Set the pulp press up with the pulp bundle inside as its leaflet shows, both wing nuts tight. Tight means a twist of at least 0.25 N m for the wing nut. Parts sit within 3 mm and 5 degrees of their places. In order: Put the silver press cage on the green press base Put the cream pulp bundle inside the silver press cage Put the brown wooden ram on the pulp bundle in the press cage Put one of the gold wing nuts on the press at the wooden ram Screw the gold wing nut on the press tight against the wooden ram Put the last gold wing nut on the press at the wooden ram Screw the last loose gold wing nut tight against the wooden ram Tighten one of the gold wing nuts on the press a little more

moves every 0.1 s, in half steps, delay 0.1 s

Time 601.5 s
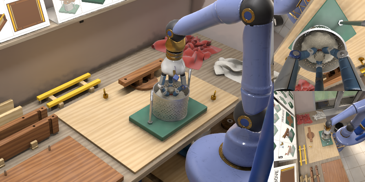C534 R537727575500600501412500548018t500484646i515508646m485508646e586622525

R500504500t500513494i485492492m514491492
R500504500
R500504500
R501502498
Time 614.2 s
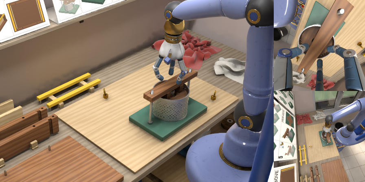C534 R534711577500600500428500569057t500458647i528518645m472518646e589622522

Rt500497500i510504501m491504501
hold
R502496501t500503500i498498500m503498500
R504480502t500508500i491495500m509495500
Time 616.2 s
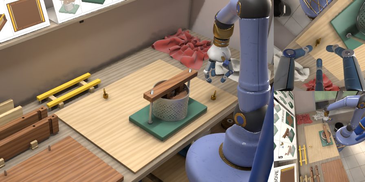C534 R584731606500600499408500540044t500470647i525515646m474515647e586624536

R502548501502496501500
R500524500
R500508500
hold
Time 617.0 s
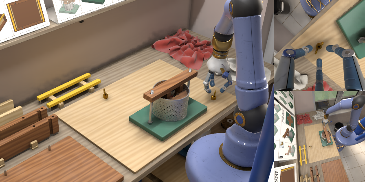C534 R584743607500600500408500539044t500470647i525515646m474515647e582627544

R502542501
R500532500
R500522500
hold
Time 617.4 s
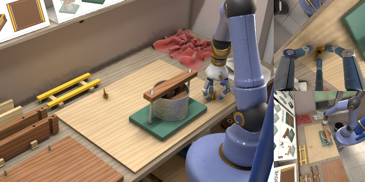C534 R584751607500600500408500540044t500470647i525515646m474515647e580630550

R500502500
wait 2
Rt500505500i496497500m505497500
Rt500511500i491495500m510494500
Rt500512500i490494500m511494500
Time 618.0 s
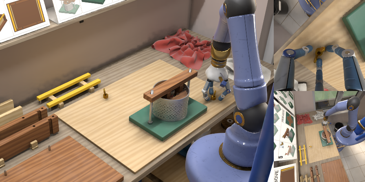C534 R584752607500600500408500540042t500471647i525515646m475515647e580631551

Rt500511500i490494500m510494500
Rt500503499i496498499m505497498
Rt500506497i493496496m508495496
Rt500508495i491494494m510494494
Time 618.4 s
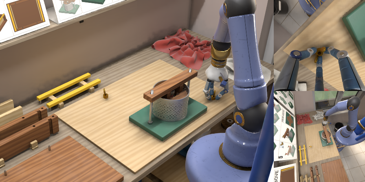C534 R584752607500600500408500540019t500483647i515509647m485509647e580630551

hold
Rt500509496i492494496m508495496
hold
Ri493493496
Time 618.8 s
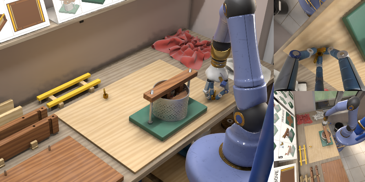C534 R584752607500600500408500540016t500484646i514509645m487508645e580631551

Rt500505498i496495498m504497498
hold
Rt500506498
Ri495494497m503497498
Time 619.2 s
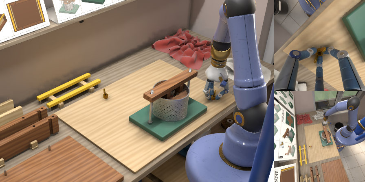C534 R584752607500600500408500540017t500483646i514509646m487508645e580631551

hold
hold
R500482500500502500500
R498460499500506500500
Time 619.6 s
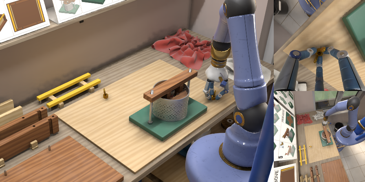C534 R584752607500600500408500540017t500483646i514508646m487508645e580631551

R495436497500516500500
R490418497500528500500t500508497i495494497m504496498
R481410493500536500500t500508496i494493496m505495497
R471408490498542499500t500509496i493492496m506494497
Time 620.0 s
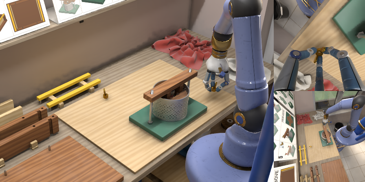C534 R583739607500600501414500551017t500483646i514508646m487508645e583626542

R462414486498546499500
R453420483497546501500
R443426480497546501500i493492495
R435432479498544499500
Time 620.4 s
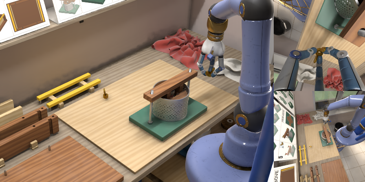C534 R575720604500600501435500576016t500483646i514508646m487507646e588623531

R433436478500538500500
R437444478499532502500
R456472485497522501500
R475498492498510499500
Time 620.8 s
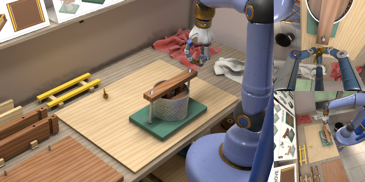C534 R561706599500600501460499592016t500483646i514508645m487507646e590622526

R488504496m505495498
R496502498
R500500500499500502500
hold
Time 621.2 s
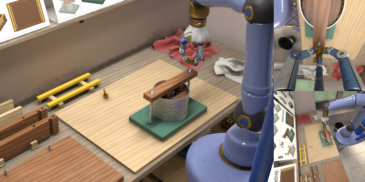C534 R558706598500600500464500593016t500483646i514508645m487507646e589622526

hold
R497500496
R495500493
R493500492
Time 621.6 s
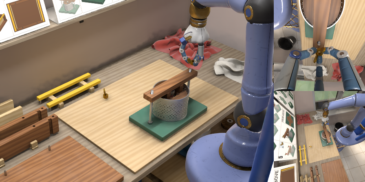C534 R558706598500600500464500593016t500483646i514508645m487507646e589622526

R495500493502500501500
R495502493
R495504493t500510495i494491496m504495497
R494506495
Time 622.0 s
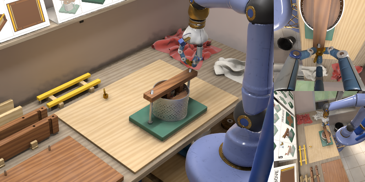C534 R556706596499600501464499593016t500483646i514508645m487507646e590622525

R496506496
R497508496
R499510497
R501510498
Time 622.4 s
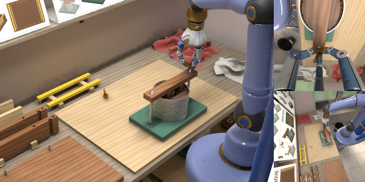C534 R555707595499600500464499593016t500483646i515508646m487507646e590622525

R500508500
R500508500
R500510500m503495498
R500512500
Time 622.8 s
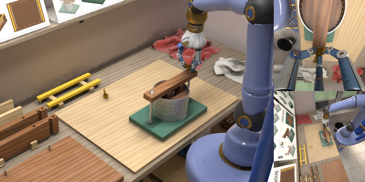C534 R555709595500600500464499593016t500483646i514508645m487507646e590622525

R498510499t500507497i497495498m500497499
R500500500t500508496i496494497m502496498
R500498500
Rt500509496
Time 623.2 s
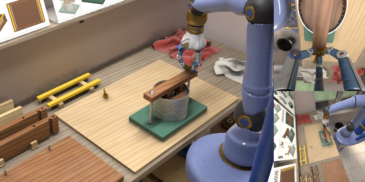C534 R555711595499600500464499593017t500483646i514508645m486507646e589622525

hold
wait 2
R498500499500506500500
R498500499500540500500
R498500499500580500500i495493497
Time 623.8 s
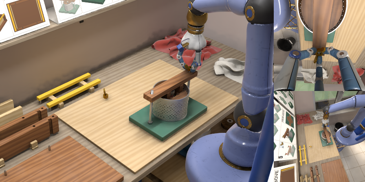C534 R555711595500600500466499594017t500483646i514508645m486507646e589622525

R497502501500600500500t501510495i494492496m504494497
R499502502500604500500
R500500500500606500500
R498500499500606500500i495493497
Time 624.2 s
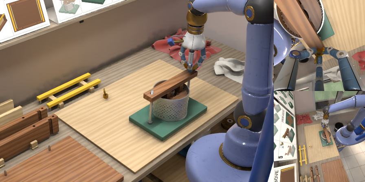C534 R555711595500600500533500594016t500483646i514507645m486508646e589622525

R497502501501606498500
R497502501501600498500
R497500501500564500500m504492498
R499500502500524500500
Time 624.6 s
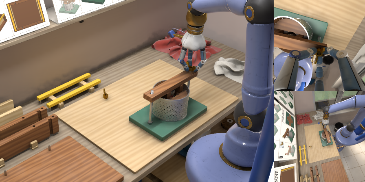C534 R555711595501600500590499543016t500484646i513507645m486509646e589622525

hold
hold
R499496502t500508497i496495497m504494497
R497492501t500503499i499498499m501497499
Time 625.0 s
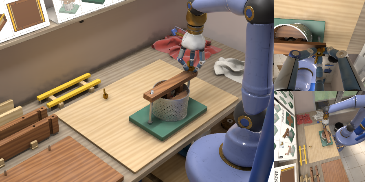C534 R555711595501600500594499533016t500483646i514507645m486508646e589622525

R497490501t500499500i501500500m499500500
R499486502i501500500m499500500
R500486500t500498500i502500500m499500500
R500490500499500502500t500497500i502501500m498500500
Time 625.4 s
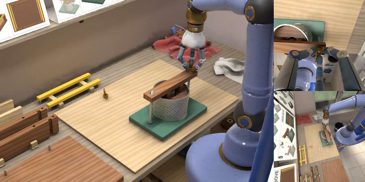C534 R555709595500600501594499533019t500482646i515508646m485510647e589622525

Rt500495500i505502500m495502499
R500498500t500489500i511506500m488506499
Rt500485501i514508501m483509499
Rt500486501i513508501m487507500
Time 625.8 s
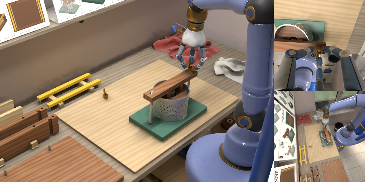C534 R555708595500600500594500533037t500473646i522512646m477514646e590622525

Rt500492500
hold
hold
R506500510
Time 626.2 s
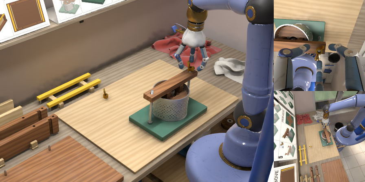C534 R555708595500600500594500533059t500463646i532518647m467519646e590622525

R515500523
R525500539
R531500549
R542500532
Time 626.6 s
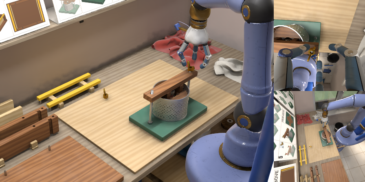C534 R559708601500600500594500533059t500463646i532519647m467519646e588622527

R558500504
R555500471
R536500446
R501500440t500503500
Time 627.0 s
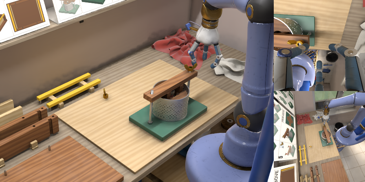C534 R570708600499600500594501533061t500460647i532519647m467519646e591622526

R467500445t500502500
R445502472
R437502504t500498501
R451502536t500496501
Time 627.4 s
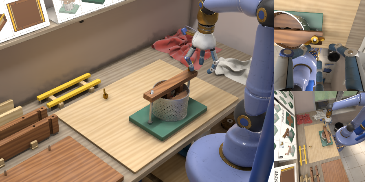C534 R562708592500600500594500533057t500466646i532519647m467519646e596621520

R475500559
R508500560t500496500
R540500549
R558500518
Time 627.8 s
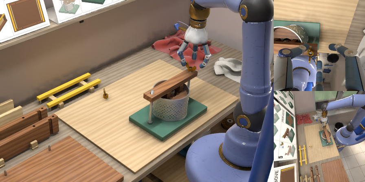C534 R560708603500600499594500533061t500460647i532519647m467519646e587623529

R561500486
R544500457t500503500
R517500439t500504499
R482500442t500505499
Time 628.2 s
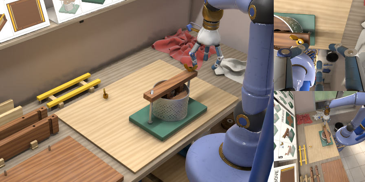C534 R570708598499600500595500533061t500460647i532519647m467519646e592622525

R454500459
R440502490
R442502522t500497501
R462500548t500496501
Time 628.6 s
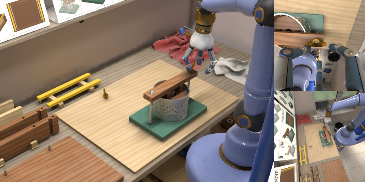C534 R561708592500600500594500533058t500465646i532519647m467519646e595621521

R493500564t500496501
R529500555t500497501
R553500533
R561500499
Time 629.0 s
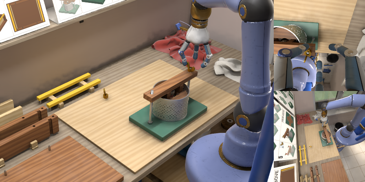C534 R561709604500600499594500533062t500459647i532519647m467519646e586623529

R554502469t500503500
R529502447t500504499
R498500436t500504499
R465500449t500502499
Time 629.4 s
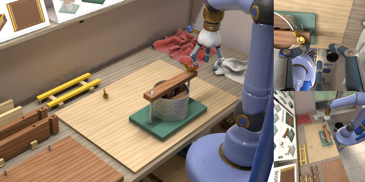C534 R570709596499600501595500533059t500463647i532519647m467519646e593622524

R441500475
R439502510t500498500
R451500540t500497501
R480500557t500496501
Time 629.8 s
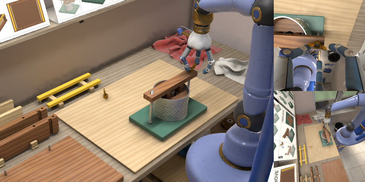C534 R559709594500600500594500533058t500465646i532519647m467519646e593622522

R514500561
R543500544
R561502517
R556500481
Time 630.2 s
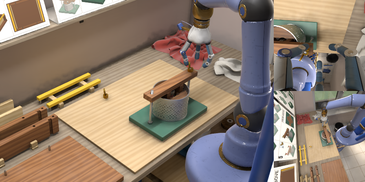C534 R563709604500600500594500533062t500459647i532519647m467519646e587623530

R543500454t500503500
R512500441t500504499
R479500440t500504499
R453502465
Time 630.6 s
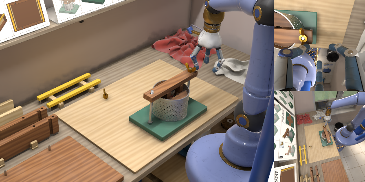C534 R569709595499600501595500533059t500464646i532519647m467519646e595621522

R441500497
R457490510t500497501
R485476504
R501476498t500497501
